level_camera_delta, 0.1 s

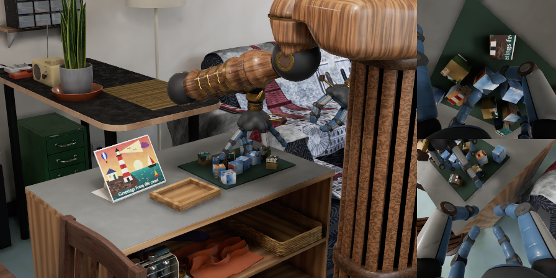R 441 725 2286, -62 77 -14, 59 58 56, 51, tips 0 -35 179, 35 0 179, 0 35 179, -35 0 179. L 175 814 2177, 0 100 0, 51 0 -86, 34, tips 0 25 163, 144 0 159, 0 -28 162, -144 0 159. Base. Camera 857, 0 33 95, 100 0 0

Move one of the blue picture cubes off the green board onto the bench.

R500500500500500500501i500500500m500500500r500500500 L500498499500500500485t500496498i492500506m500504498r508500506 B500500500
